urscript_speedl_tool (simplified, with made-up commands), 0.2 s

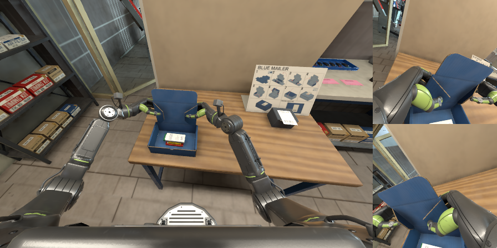R 14 437 441, -89 43 17, 19 1 98, 30, tips 15 25 124, 21 69 124, 4 71 125, -13 72 122, -28 71 109. L -137 439 459, 90 44 -3, -3 0 -100, 27, tips 15 -24 124, 21 -65 125, 4 -67 125, -12 -67 122, -28 -67 109. Base. Head 0 50. Camera 623, 0 77 64, 100 0 0

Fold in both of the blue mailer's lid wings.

right: speedl(in_tool([-0.001, 0.002, 0.008, 0.00, 0.00, 0.00]), a=5)
right: rq_move(223)
right: set_thumb([0.000, 0.006, -0.006])
right: set_index([0.000, -0.013, 0.003])
right: set_middle([0.000, -0.010, -0.003])
right: set_ring([0.000, 0.000, 0.000])
right: set_little([0.000, 0.000, 0.000])
left: speedl(in_tool([0.002, -0.003, 0.005, 0.00, 0.00, 0.00]), a=5)
left: rq_move(255)
left: set_thumb([0.005, -0.061, -0.033])
left: set_index([-0.001, 0.045, -0.023])
left: set_middle([0.000, 0.018, -0.011])
left: set_ring([0.000, 0.014, -0.005])
left: set_little([0.004, 0.013, -0.005])
set_base([0.000, 0.000, 0.00])
set_head([0.00, 0.00])
